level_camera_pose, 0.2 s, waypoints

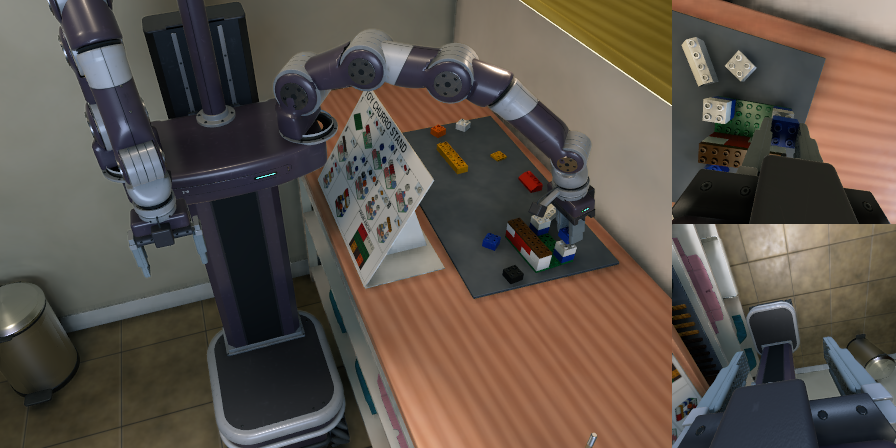R -343 751 765, 0 100 0, -96 0 -27, 94. L 455 880 938, 21 98 6, 33 -1 -94, 30. Base. Camera 975, -4 66 75, 100 6 0
R414688441500600500404500473094 L614720485521598506533499406030 B500500500

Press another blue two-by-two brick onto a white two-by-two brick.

L614722485521598506533499406000
